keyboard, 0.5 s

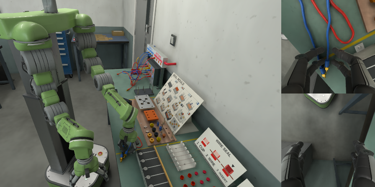R -180 704 397, 0 100 0, 94 0 35, 126, tips 18 -74 147, 18 74 147, -18 74 147, -18 -74 147. L -23 737 603, 1 100 2, 96 0 -29, 19, tips 19 17 146, 18 -18 147, -18 -17 147, -18 17 146. Base. Camera 756, 3 52 85, 100 -6 0

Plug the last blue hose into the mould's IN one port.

L> a4 f9 s10
